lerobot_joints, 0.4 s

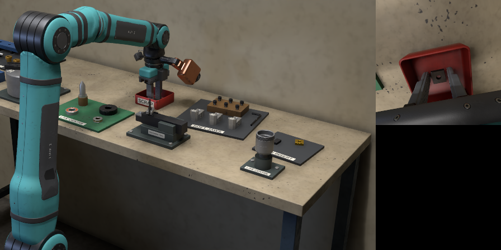R joints -39 4 104 0 72 95, 548 397 876, 0 0 -100, 83 56 0, 34. Base. Camera -114 -1484 1679, 35 84 -41, 93 -38 2
{"j1.pos": -39.3, "j2.pos": 4.4, "j3.pos": 103.6, "j4.pos": -0.3, "j5.pos": 71.8, "j6.pos": 95.2, "grip.pos": 31, "forward.pos": 0.0, "left.pos": 0.0, "turn_left.pos": 0.0}

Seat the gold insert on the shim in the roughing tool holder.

{"j1.pos": -39.2, "j2.pos": 3.6, "j3.pos": 100.6, "j4.pos": -0.3, "j5.pos": 75.6, "j6.pos": 95.1, "grip.pos": 31, "forward.pos": 0.1, "left.pos": -0.1, "turn_left.pos": 0.0}
